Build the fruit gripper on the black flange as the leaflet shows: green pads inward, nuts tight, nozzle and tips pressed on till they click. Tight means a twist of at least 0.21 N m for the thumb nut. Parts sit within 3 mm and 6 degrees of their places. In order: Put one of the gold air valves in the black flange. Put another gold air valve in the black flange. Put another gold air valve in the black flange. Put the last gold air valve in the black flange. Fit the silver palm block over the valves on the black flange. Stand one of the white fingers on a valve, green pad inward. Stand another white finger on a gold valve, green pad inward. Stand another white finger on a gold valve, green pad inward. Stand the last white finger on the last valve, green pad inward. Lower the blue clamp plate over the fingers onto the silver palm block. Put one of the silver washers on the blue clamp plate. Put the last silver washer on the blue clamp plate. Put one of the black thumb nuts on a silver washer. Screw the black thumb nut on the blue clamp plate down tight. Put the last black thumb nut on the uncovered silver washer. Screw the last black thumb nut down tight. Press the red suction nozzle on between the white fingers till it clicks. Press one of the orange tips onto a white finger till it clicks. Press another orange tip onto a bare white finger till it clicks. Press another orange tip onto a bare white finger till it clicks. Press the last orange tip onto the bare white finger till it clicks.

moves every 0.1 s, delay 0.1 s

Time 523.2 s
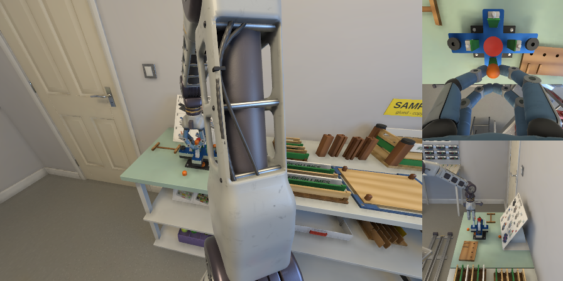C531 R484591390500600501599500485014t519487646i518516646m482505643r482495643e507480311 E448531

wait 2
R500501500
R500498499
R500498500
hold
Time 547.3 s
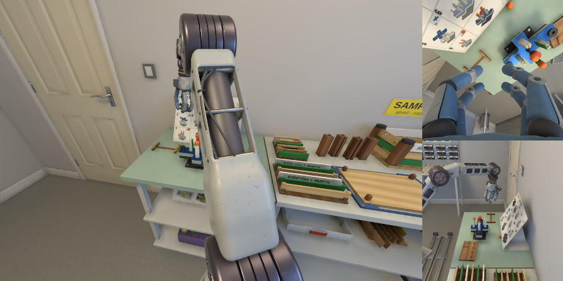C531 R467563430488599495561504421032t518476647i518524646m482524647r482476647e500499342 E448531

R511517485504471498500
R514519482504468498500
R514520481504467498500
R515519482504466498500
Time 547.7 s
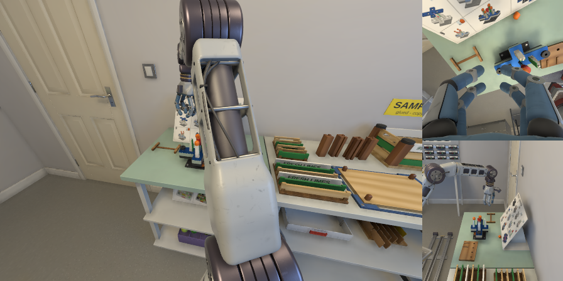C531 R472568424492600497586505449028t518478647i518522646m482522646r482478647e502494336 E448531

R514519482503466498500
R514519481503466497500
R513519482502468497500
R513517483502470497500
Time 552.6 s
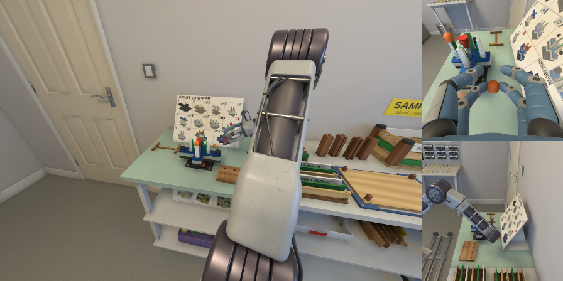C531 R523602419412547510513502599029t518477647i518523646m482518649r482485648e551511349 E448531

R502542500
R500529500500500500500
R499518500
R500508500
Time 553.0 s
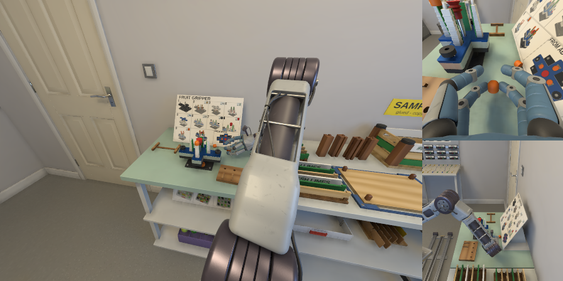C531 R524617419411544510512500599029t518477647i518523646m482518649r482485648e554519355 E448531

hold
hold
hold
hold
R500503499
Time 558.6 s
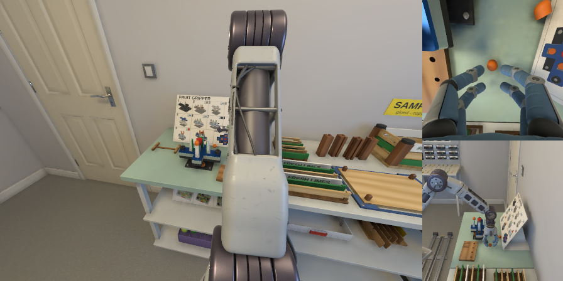C531 R531619418500600500512500599028t518478647i518522646m482522646r482478647e524498343 E448531

R500516500
R501511499
R500507499
hold
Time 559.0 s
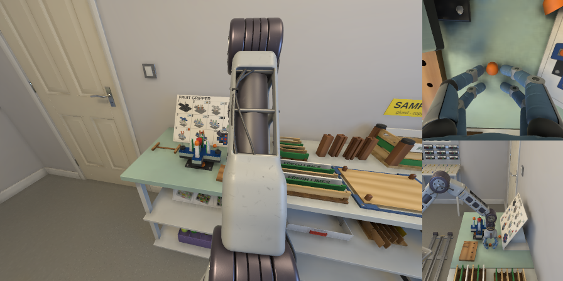C531 R531624417501600500512500599028t518478647i518522646m482522646r482478647e524500345 E448531

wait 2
Rt500504500i500497500m500497500r500503500
Rt500508500i500494500m500493500r500507500
Rt500506500i500491500m500490500r500510500
Rt500506500i500496500m500495500r500505500
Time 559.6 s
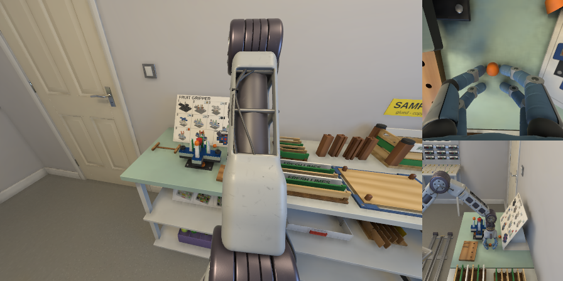C531 R531625417501600500512500599022t518482647i518520646m482520646r482480647e524500346 E448531

Rt500500499i500501500m500495500r500505500
Rt500508497i500491497m500493497r500507497
Rt500518491i500474488m500478489r500522489
Rt500527487i500462479m500468480r500532480
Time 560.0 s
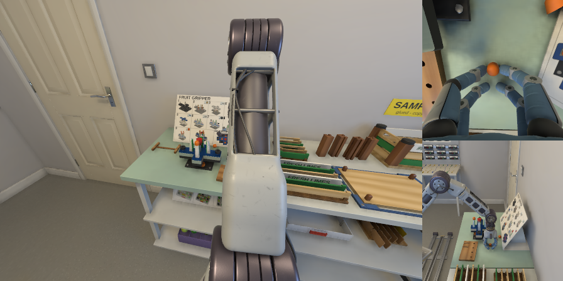C531 R531625417500600500512500599018t518485647i518518647m482510645r482490645e524500346 E448531

R500495500t500527486i500461477m500472482r500528482
R500487500t500527486
R497476499t500526486m500475484r500526484
R491465496t500525487i500463479r500525484
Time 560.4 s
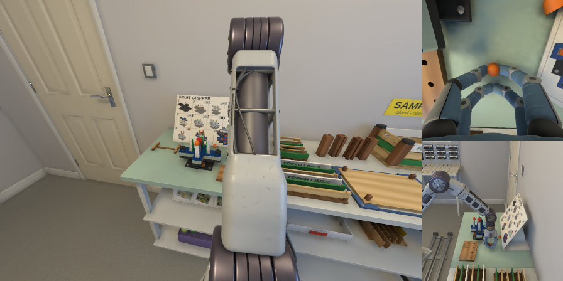C531 R531621417501600500512500599015t518486646i518517646m482505642r482495643e524498343 E448531

R481458491m500476485r500525485
R471456485
R465456481
R462456480
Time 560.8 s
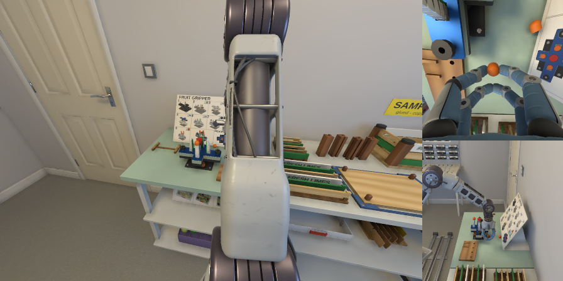C531 R524607414501600500512500599015t518486646i518517646m482505642r482495643e521491335 E448531

R463458481t500524488i500464480m500477486r500524485
R464459482500499501500
R469468484r500523486
R475482487
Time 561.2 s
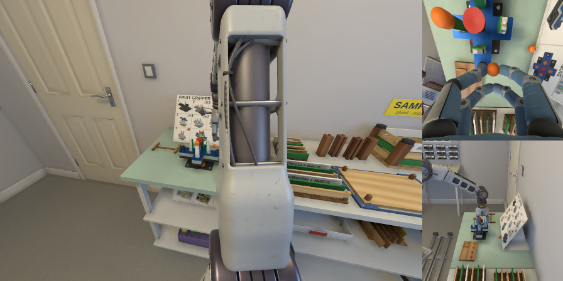C531 R509589406501600500512500599015t518486646i518517646m482505642r482495643e515483321 E448531

R483497492
R492506496
R498508499
hold
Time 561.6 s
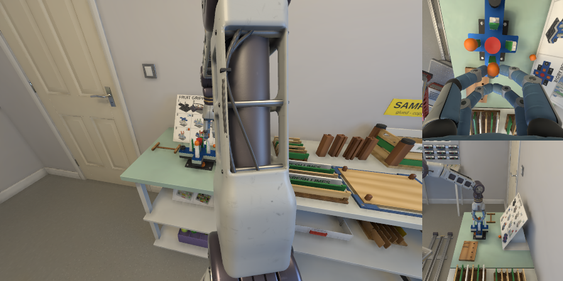C531 R501586402500600500511500599015t518486646i518517646m482505642r482495643e513482317 E448531

hold
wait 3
R501502500
R502503499
R502503499
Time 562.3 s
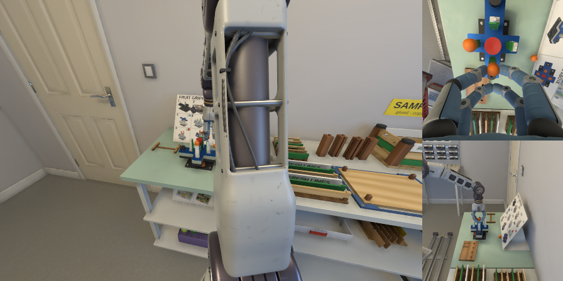C531 R501587402500600500511500599015t518486646i518517646m482505642r482495643e513482317 E448531

hold
hold
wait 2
R500500500500500499500
R500501499
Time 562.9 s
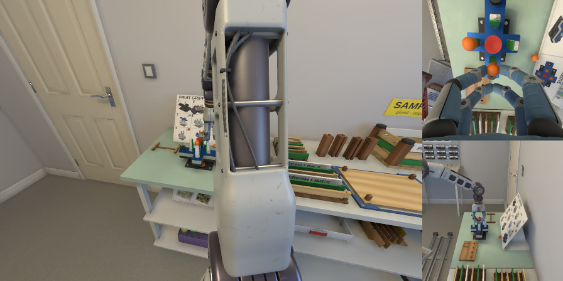C531 R502588402500600500511500599015t518486646i518517646m482505642r482495643e513482317 E448531

hold
hold
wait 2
R500500499
hold
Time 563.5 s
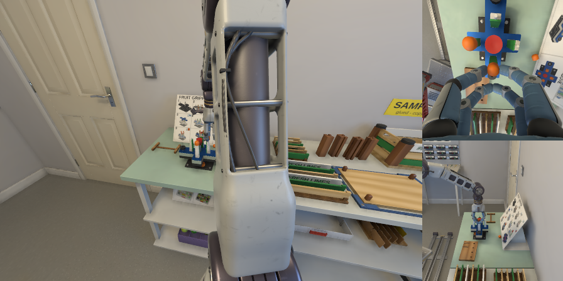C531 R502588401501600500511500599015t518486646i518517646m482505642r482495643e513482317 E448531

hold
hold
R500502500
R500503500t500523489
R500504500
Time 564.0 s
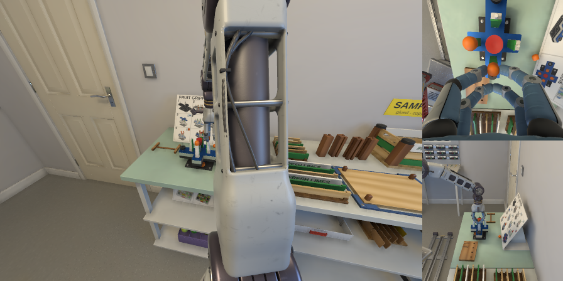C531 R502588401501600500511500599015t518486646i518517646m482505642r482495643e513482317 E448531

R500504500
hold
hold
hold
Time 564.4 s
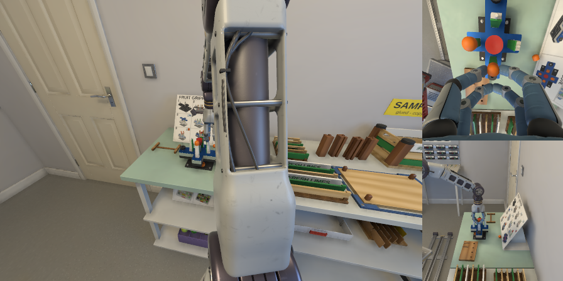C531 R502589401500600500511500599015t518486646i518517646m482505642r482495643e513482318 E448531

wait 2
R499502500
R499503500
hold
R501503501
R501503500
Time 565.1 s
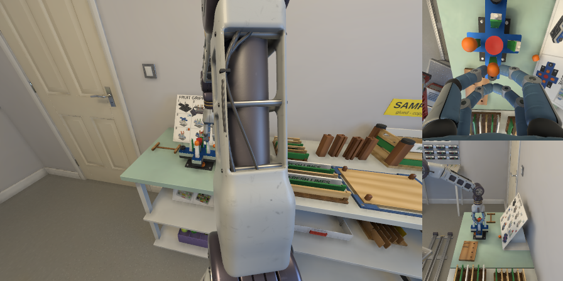C531 R502589401500600500511500599015t518486646i518517646m482505642r482495643e513482318 E448531

hold
R500503499
hold
hold
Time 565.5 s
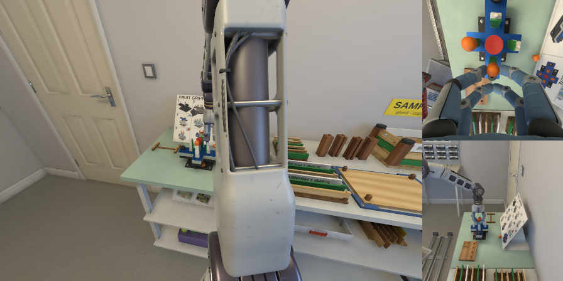C531 R502589401500600500511500599015t518486646i518517646m482505642r482495643e513482318 E448531

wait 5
R500502500
hold
hold
Rt500518492i500472487m500482490r500518490
Rt500506498i500490497m500494497r500507497
Rt500499500i500500501m500500501r500500501
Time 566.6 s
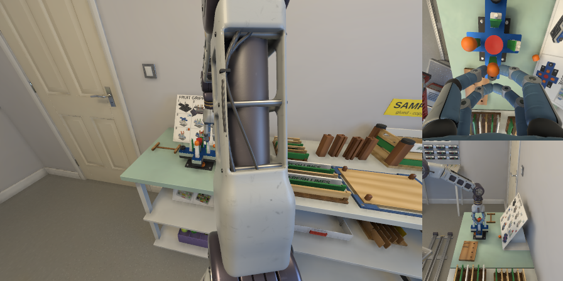C531 R502589401500600500511500599016t518486646i518517646m482505643r482495643e513482318 E448531

Ri500501500m500501500r500499500
hold
R500500500t500499500i500501499m500500499r500499499
Rt500497500i500502500m500502500r500498500
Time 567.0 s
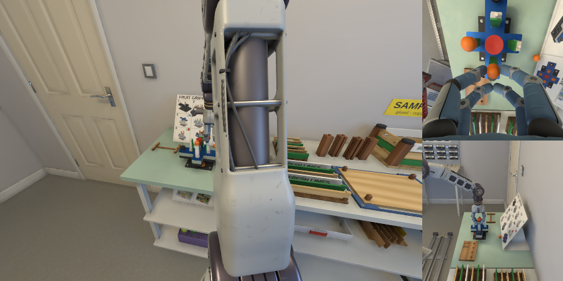C531 R502589401501600500511500599019t518484647i518519646m482507643r482493644e513482318 E448531

Rt500493500i500506500m500509501r500491501
Rt500495500m500511502r500489502
Ri500503500m500511502r500489502
Rm500507502r500493502
